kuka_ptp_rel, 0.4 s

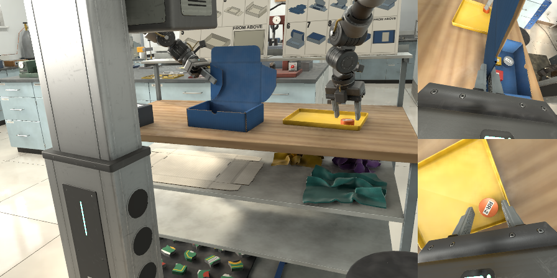R joints 80 41 -121 81 -36 -19 -42, 612 -389 42, 39 -6 -92, -16 -99 0, 58. L joints 80 30 -116 71 -14 40 -120, 595 109 149, -6 -82 -56, -100 4 4, 6. Torso joints 837. Base. Camera -595 -582 331, 81 50 -29, 51 -86 -5

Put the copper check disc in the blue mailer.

R: PTP_REL {A1 -1.88, A2 -0.93, A3 -0.03, A4 -2.19, A5 1.64, A6 0.26, A7 -0.82}
L: GRIP(0.0)
